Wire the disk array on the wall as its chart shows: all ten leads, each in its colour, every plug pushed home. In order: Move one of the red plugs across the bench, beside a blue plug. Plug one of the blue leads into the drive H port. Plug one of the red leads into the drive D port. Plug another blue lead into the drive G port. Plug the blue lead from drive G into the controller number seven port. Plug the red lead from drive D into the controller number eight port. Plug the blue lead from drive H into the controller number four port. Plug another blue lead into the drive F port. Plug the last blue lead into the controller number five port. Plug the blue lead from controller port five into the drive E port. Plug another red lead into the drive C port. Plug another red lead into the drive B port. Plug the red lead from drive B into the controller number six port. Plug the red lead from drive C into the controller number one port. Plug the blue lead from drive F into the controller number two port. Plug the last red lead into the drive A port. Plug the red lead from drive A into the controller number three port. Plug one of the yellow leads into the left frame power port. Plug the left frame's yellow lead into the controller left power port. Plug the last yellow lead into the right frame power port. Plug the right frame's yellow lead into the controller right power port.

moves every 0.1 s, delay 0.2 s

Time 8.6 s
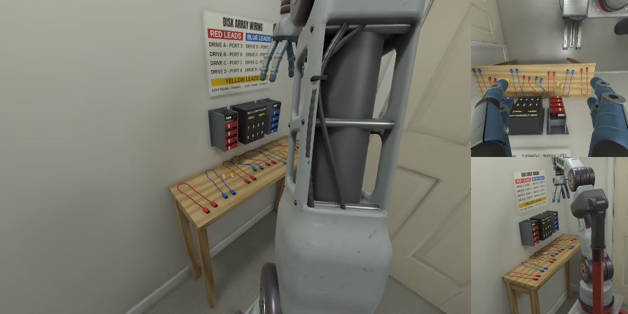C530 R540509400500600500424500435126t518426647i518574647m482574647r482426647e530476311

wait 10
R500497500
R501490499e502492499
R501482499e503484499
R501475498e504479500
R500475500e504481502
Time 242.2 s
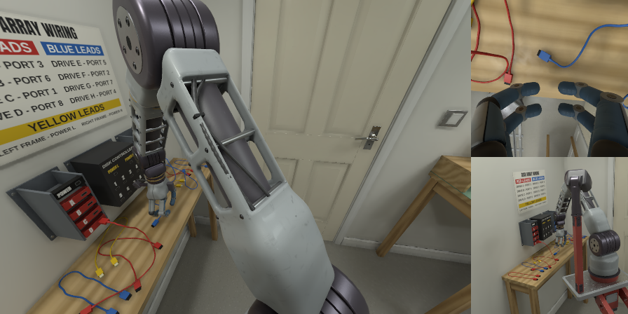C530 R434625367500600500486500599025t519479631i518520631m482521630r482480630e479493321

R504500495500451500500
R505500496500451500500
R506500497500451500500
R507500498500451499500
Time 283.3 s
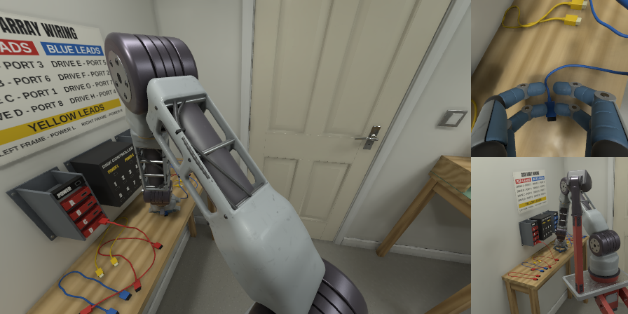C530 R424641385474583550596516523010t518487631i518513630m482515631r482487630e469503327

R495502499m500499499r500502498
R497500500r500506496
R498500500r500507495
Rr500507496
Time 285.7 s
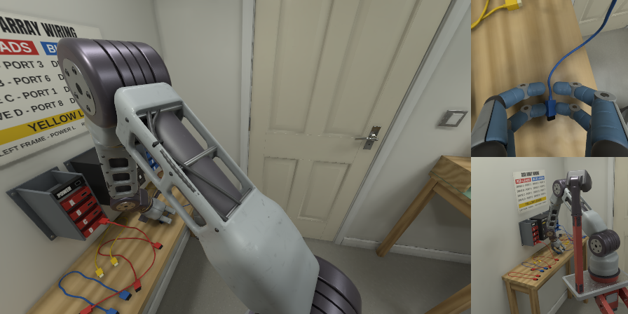C530 R429641373518590540590502457010t518487631i518513630m482516632r482487631e460505319

R504502488491525507500m500489493
R502502490492526507500
R501503490494527506500m500495498
R500504490495527506500
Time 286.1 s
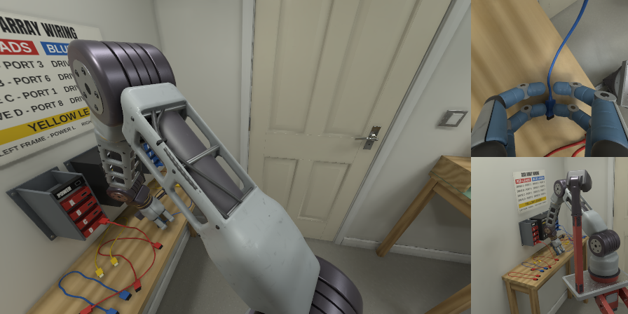C530 R430642367521596520569501427010t518487631i518513630m482510628r482487630e462505321

R499503490496525505500m500499501
R498503492498521504500m500500503
R498502494499516502500m500501504
R500502497499509501500m500502505
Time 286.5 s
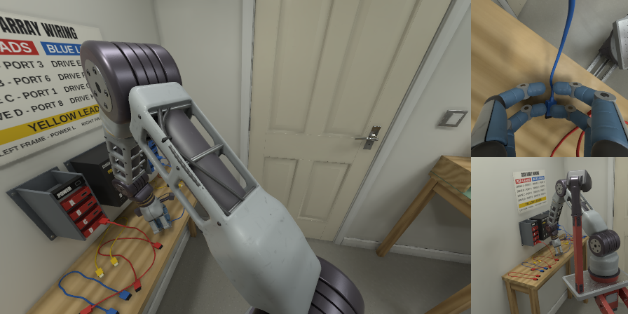C530 R430643363518598507537500407010t518487631i518513630m482508626r482488631e463505323

R500502499500504501500m500504505r500506496
Rm500505506
Rm500506507
Rm500507507
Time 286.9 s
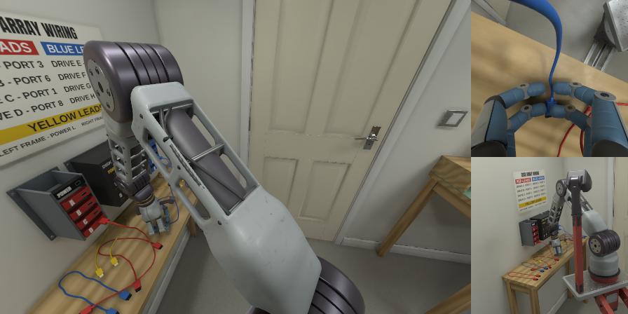C530 R430643362516599504526500403010t518487631i518513630m482508626r482487631e464505323

Rm500507507
Rm500507507r500505495
Rm500507507
Rm500505506
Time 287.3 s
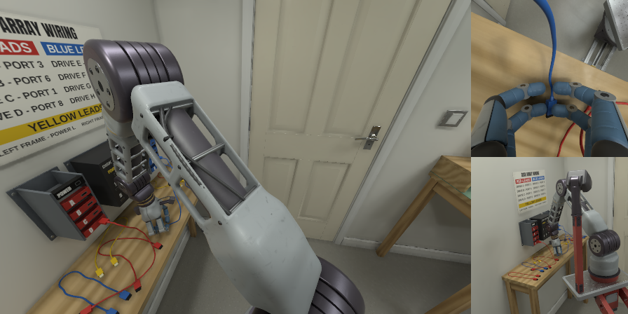C530 R430643362515599504526500403010t518487631i518513630m482512629r482488631e464505323

Rm500501503r500502499
Rm500498500r500500501
Rm500497499r500499502
Rm500496498r500498503
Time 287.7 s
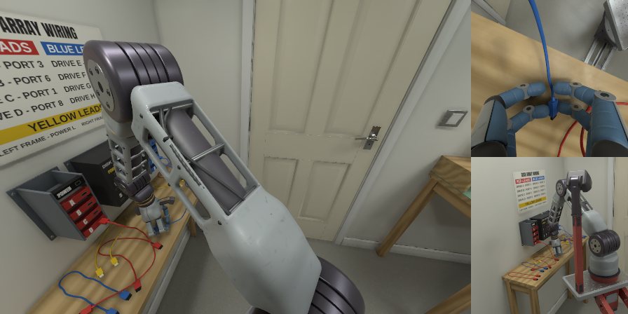C530 R430643362516599504526500403010t518487631i518513630m482519635r482492626e464505323

R501501500m500495497r500497503
Rm500494497r500498503
Rm500495497r500499502
Rm500495497r500500501
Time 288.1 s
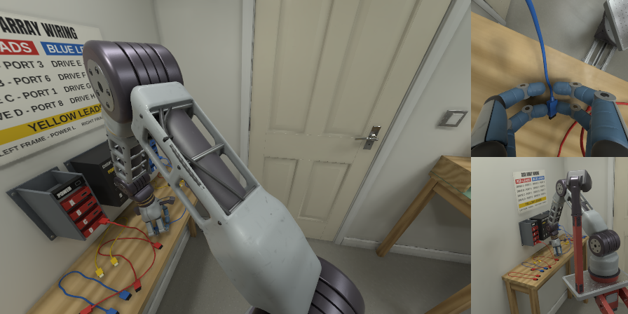C530 R430643362516599504526500403010t518487631i518513630m482516633r482488630e464505323

hold
Rm500496498
Rm500496498r500502499
hold
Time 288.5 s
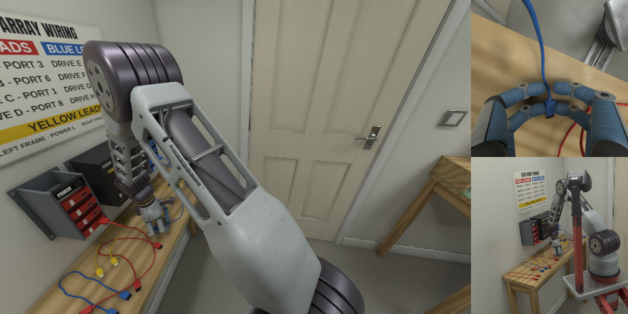C530 R430643362516599504526500403010t518487631i518513630m482514631r482486632e463505323

R500501500499499501500t500498500i500502500m500498498r500501498
R500502501498499505500
R501503501498498508500m500499498r500501498
R502504501497496510500
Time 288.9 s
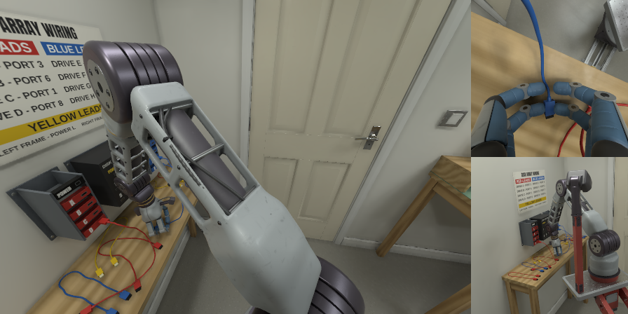C530 R430644362515599504527500404012t518486631i518514630m482513631r482485631e464505324

R502504501497496510500
R502504501497498509500r500502499
R501503500497499508500m500500501
R501503500498500506500
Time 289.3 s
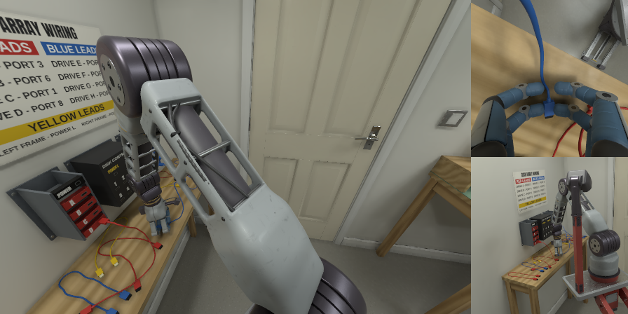C530 R430645362501600500531500405013t518485631i518515630m482513629r482484631e468503326

R501503500499500504500m500501502
Rr500503499
hold
Ri500500501m500500501r500503499
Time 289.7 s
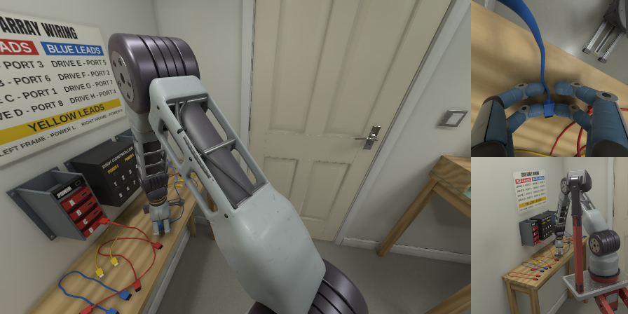C530 R430646362493600498531500405013t518486630i518515630m482514630r482484631e470503328

Rr500503499
hold
Rr500503499
hold
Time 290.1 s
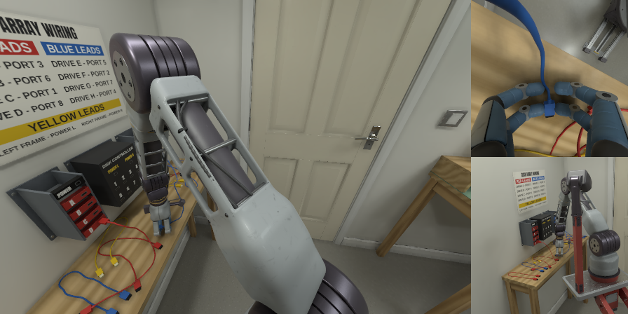C530 R430646362493600498531500405013t518486630i518514630m482515631r482485630e470503328

Ri500501501
Rt500502501i500497501r500501500
Rt500504500i500496500m500499499r500501500
Ri500495500r500500499
Rt500504500i500495500r500500499
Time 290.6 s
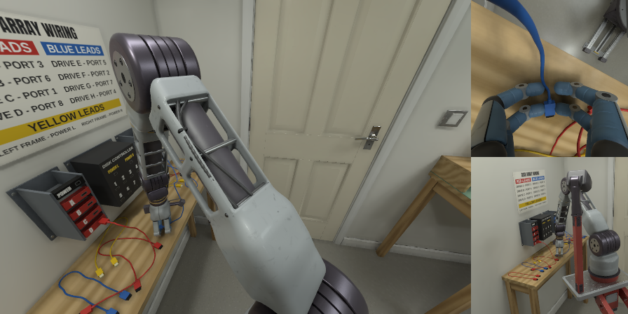C530 R430646362493600498531500405011t518487630i518513630m482516631r482485631e470503328

Ri500496501
Rt500503501i500496501
Rt500503501i500496501
Rt500503500i500495500
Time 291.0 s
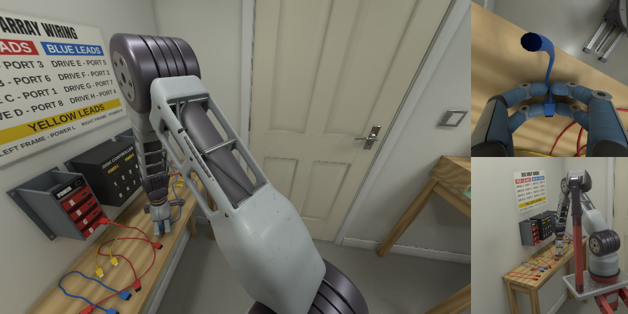C530 R430646362493600498531500405002t518491630i518509630m482515631r482484630e470503328

Rt500504500i500494500
Rt500502498i500495497m500495498r500505498
Rt500509493i500485490m500484491r500515492
Rt500515488i500476481m500476484r500524484
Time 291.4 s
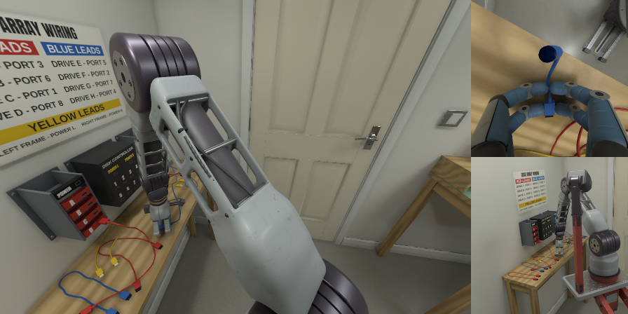C530 R430645362494600498531500405000t518492631i518508631m482515631r482484630e470503328

Rt500517488i500475480m500475482r500526482
hold
R500498500i500477482m500475483r500527481
R500495500
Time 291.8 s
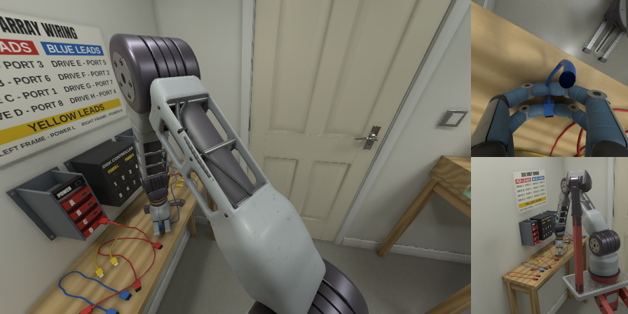C530 R430646362493600498531500405000t518494629i518504629m482513629r482485630e470503328

R500490500
R500485500
R500483500
R500486500
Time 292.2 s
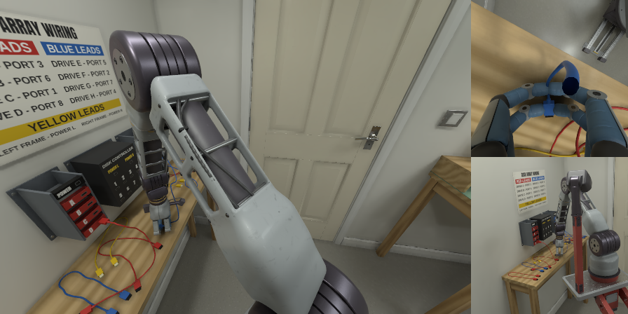C530 R430643362493600498531500405000t518494629i518504629m482513629r482485630e472501326

R500490500
hold
hold
hold
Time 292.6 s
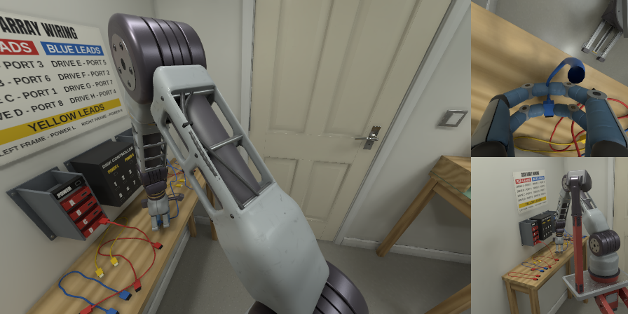C530 R430638362493600498532500405000t518494629i518504629m482513629r482485630e474498325

hold
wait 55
R502495501500502500500
R504488503500504500500
R507477507499507500500
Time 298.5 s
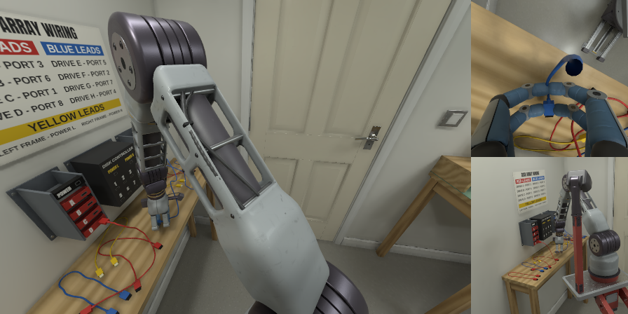C530 R430637362493600498531500405000t518494629i518504629m482513629r482485630e474498324

R510468511499510500500
R509460516499514500500
R506457519498517500500
R495460522498519500500
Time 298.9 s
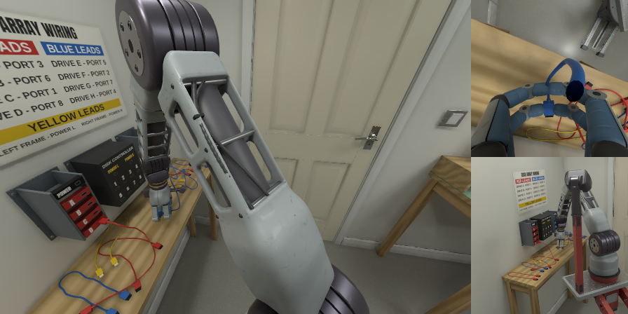C530 R434625366493600498517499401000t518494629i518504629m482513629r482485630e481492321

R484466523498519500500
R472477520498516500500
R466485516498513500500
R466494512499508500500
